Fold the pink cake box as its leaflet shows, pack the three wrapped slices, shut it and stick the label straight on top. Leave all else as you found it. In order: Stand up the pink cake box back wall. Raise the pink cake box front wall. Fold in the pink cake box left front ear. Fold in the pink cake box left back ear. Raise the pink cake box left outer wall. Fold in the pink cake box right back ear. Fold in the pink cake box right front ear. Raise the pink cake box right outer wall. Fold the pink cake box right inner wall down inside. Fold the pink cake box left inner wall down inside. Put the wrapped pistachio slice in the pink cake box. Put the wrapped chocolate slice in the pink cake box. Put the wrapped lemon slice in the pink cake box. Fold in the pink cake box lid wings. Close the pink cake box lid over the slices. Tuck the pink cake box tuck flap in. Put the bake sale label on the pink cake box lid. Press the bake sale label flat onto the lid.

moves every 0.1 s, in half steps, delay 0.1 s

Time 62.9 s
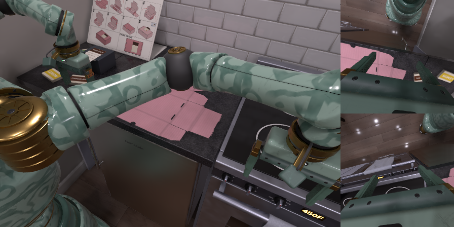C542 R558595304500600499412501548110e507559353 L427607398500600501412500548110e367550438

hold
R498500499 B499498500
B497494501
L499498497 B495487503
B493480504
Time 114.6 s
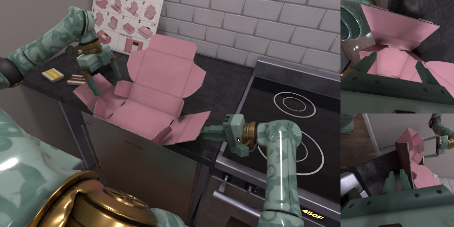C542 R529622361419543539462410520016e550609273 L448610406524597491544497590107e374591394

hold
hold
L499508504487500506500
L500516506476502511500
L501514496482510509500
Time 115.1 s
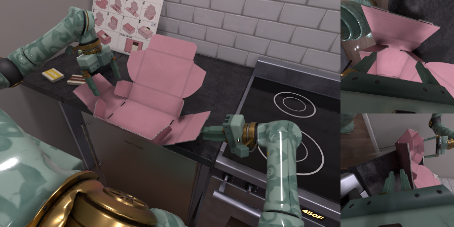C542 R529622361419543539461410520016e550609273 L448611406521597485544504589107e375589394

L501504483497518503500
L501504477504524499500
L505506480505524496500e498502499
L505512488512516490500e488516495
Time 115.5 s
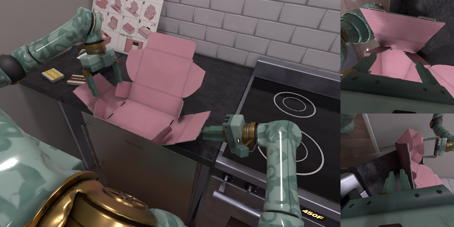C542 R529622361419543539462410520016e550609273 L449612403517597480557506582107e376589394

L503518495517504487500e484534488
L509514495512492492500
R498496501500500500512 L521508492502484499500
R489488505 L530506489497478503500
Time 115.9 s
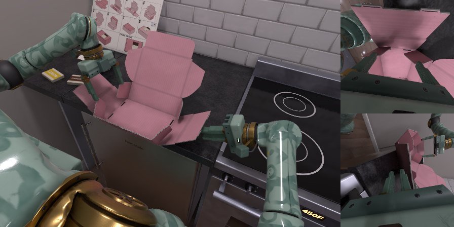C542 R529622361419543539461410520016e550608273 L450613402523597489556496583107e375592393

R478476511501502502522 L528508488499476502497
R471470515501500504500 L516512489498484501500
R467470516504500505506 L505514494500492500480
R465476517 L499518496
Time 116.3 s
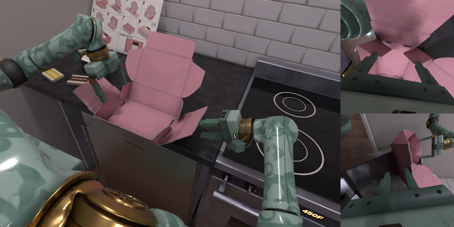C542 R525617364418542539463409520044e549608274 L455614400523597491545498589088e377592393

R465482517501500502504 L499516496502500499480
R469488515499500498500 L497520497
R473490514499500496504e494506516 L497520497502500499477
R472494512497500497500 L497524497
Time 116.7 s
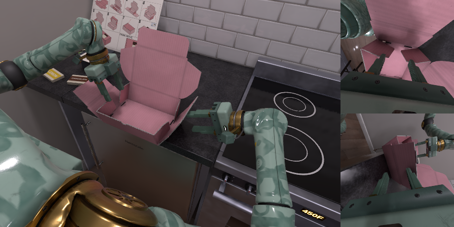C542 R518614367418542540463409519052e549609277 L454616400524597492545497589048e377594392

R471496515497500497504 L499522496500500500474
R465498517496500493500 L498524499
R465500517497500488500 L499516498
R476502511497500490500 L498514499
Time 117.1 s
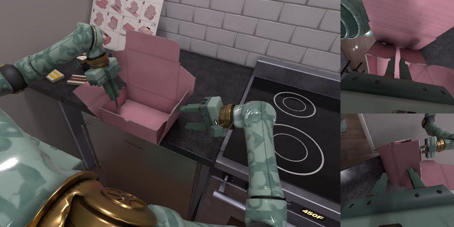C542 R511613370420546538459411522056e548610281 L454618399524597492545496589012e376596392

hold
hold
hold
hold
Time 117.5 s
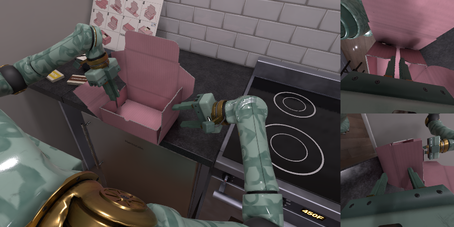C542 R509613371421549538457413522056e548609282 L454619399525597492545496589012e376596391

hold
R499500502
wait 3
R471504515495502491500
R445508527491502482500
R443512527483500470500e496482557
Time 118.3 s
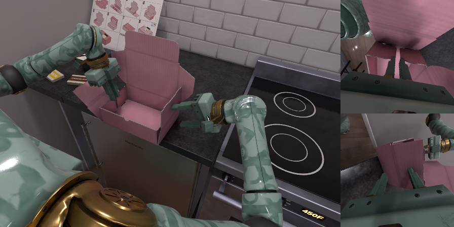C542 R504614374425555537452416525056e547609286 L454619399524597492545496589012e376596391

R459514523479502458500e500468565
R477520521485512442500e502462558
R492526521496520430494e500464550
R502532522504522422500e494470552
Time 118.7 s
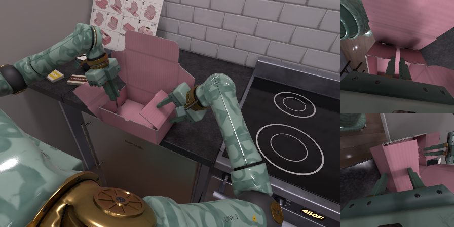C542 R499618378449579533429439536056e547602298 L454619399524597492545496589012e376596391

R509534522506520421493e485476556
R511536524507516419496e475482564
R513534521507510419495e467486564
R521532515508504421500e466494554 L500512500499500502500
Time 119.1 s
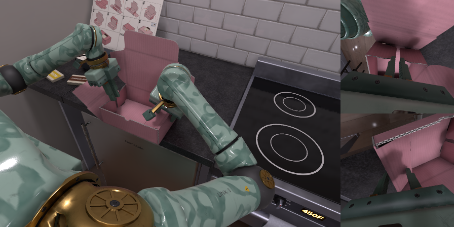C542 R500624382505591541412485544043e543597311 L454619399525597492545496589012e376596391

R528526510506498429493
R526516503503498453500
R516510499498500478493
R517510495
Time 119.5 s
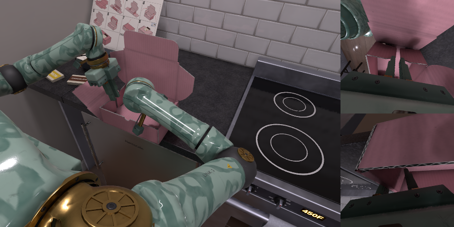C542 R504628383541580545412520543035e539597316 L454618399524597492545497589011e377595392

R517510495494502495493
hold
R512512497494502495493
hold
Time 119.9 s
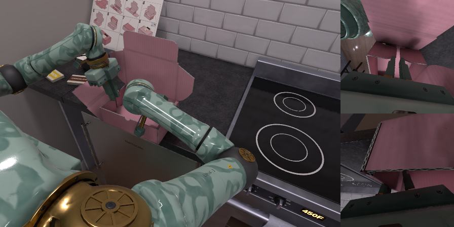C542 R506627383541579545412521543024e540597315 L454619399524597492545497589012e377596392

R508512498495504497493
hold
R506510498496502499493
R506510498495502497500
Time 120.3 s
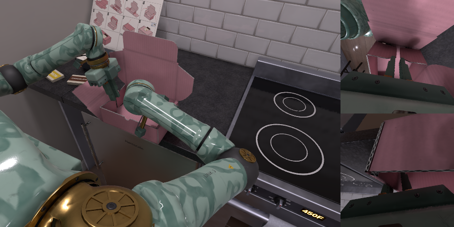C542 R506628383541579545412521543018e540597314 L454619399524597492545497589013e377596392

R506510498494504495493
R506510498494504495500
R506512498494504495507
R506518498
R506528498
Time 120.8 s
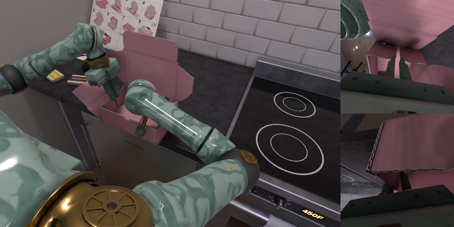C542 R506628382540579545412520543018e540597315 L454619399524597492545497589012e377596392

R506534498494502495507
R506538498495502497507 L499504498
R506534498495504497507 L498468499e501478510
R506526498494504495507 L492428502499494502503e500444521
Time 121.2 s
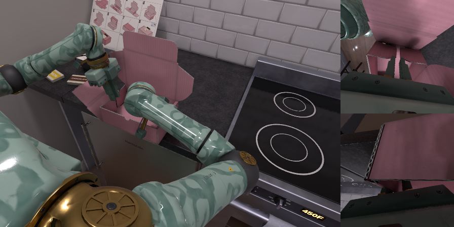C542 R506630382540579546412520543020e540598314 L454618399524597492545497589012e377594392

R504518499 L472422517500474508497
R504512501 L448444530499452517500
L428462538499436523500
L419470543499428523497
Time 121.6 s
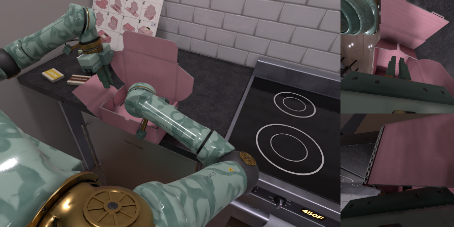C542 R506630382541579545412521542020e540598314 L444603404515599498516500599010e370577397

L416478541494426521500
L420486538488426516497e446454495
L434502532478434502500
L445516527467440487500
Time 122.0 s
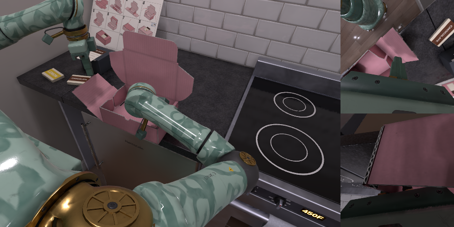C542 R506630382541579545412521542020e540598314 L429600411506600497469505595000e358568396

L452528522460444472500
L456530521458444464500
L458530521458444462500
L459530523458446464500
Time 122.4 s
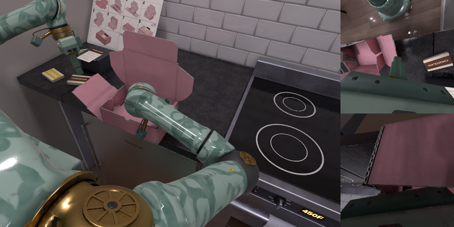C542 R506630382541579545412521542020e540598314 L419606416532592476439540568000e341576390

L466540520463454465500
L478554517468464468500
L495572506475480472500
L515582494484492475500
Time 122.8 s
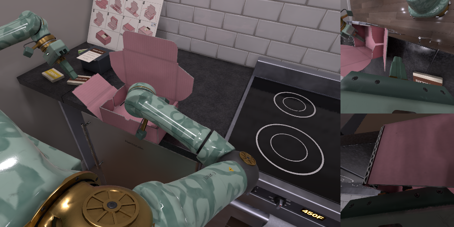C542 R506630382541579545412521542020e540598314 L413618419563570467438571532000e332585382

L540558480491498482500
L557526473495500489500
L542504481498500494500
hold
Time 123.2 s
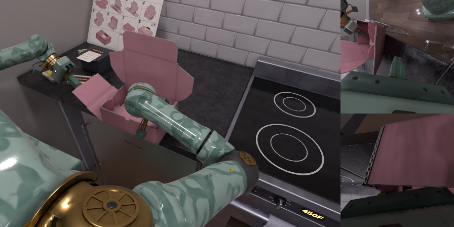C542 R506630382541579545412521542020e540598314 L422625415570562465445578529000e334591381

L500500500
hold
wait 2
L501502504
hold
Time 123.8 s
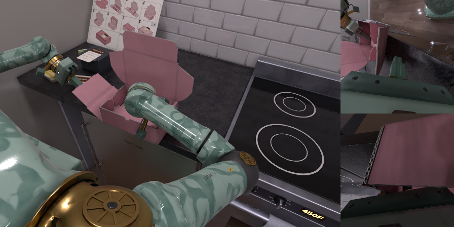C542 R506630382541579545412521542020e540598314 L422625415570562465445578528000e334592381

hold
hold
L513480494492498486514
L525460486486496473532
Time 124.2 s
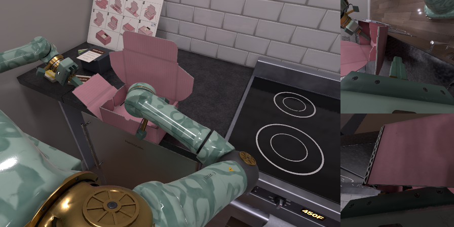C542 R506630382541579545412521542020e540598314 L423625415571561465445579528001e334592381

L529458485485498469500
L528464488488500474512
L539468482493500483500
L550470477496500495508
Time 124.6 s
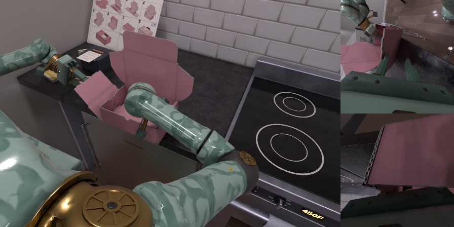C542 R506630382541579545412521542020e540598314 L430616411582542461463591519044e335595380

L555476473501500502500
L557484473504500507504
L557494475506500513500
L553500476506500515500
